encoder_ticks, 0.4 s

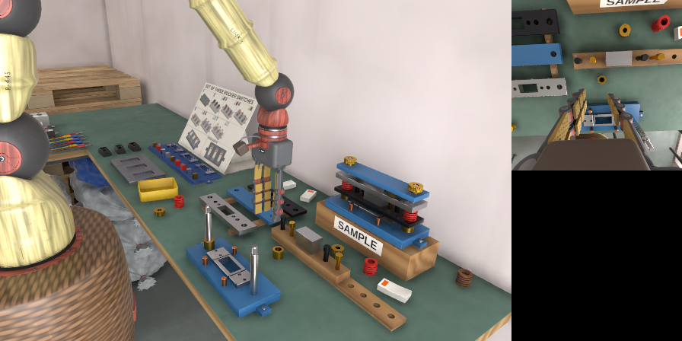R joints -8 8 34 101 0 38 -9, 524 72 134, -1 0 -100, 29 -96 0, 46. Torso joints 304. Base. Camera 248 -696 570, 28 88 -38, 96 -29 2
1957,2139,2432,3192,2052,2480,1948,46,304,0,0,2048

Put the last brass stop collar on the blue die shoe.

1970,2224,2460,3138,2046,2413,1939,46,304,0,0,2048
